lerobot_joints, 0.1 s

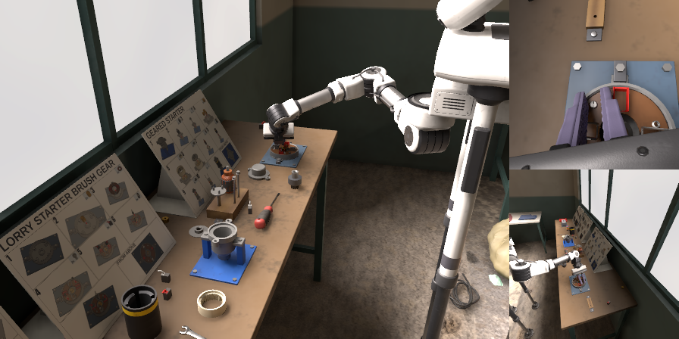R joints 60 99 -102 105 -121 95 117, 775 -214 41, 22 -63 -74, -94 -34 1, 16. Torso joints 559. Base. Camera 186 1330 793, 36 -81 -47, -92 -40 -3
{"j1.pos": 59.6, "j2.pos": 99.1, "j3.pos": -101.9, "j4.pos": 105.1, "j5.pos": -121.5, "j6.pos": 95.5, "j7.pos": 116.6, "grip.pos": 14, "t1.pos": 559.0, "forward.pos": 0.0, "left.pos": 0.0, "turn_left.pos": 0.0}

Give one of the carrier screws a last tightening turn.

{"j1.pos": 59.5, "j2.pos": 99.2, "j3.pos": -101.8, "j4.pos": 104.9, "j5.pos": -121.5, "j6.pos": 95.4, "j7.pos": 116.6, "grip.pos": 21, "t1.pos": 559.0, "forward.pos": 0.2, "left.pos": 0.0, "turn_left.pos": 0.0}
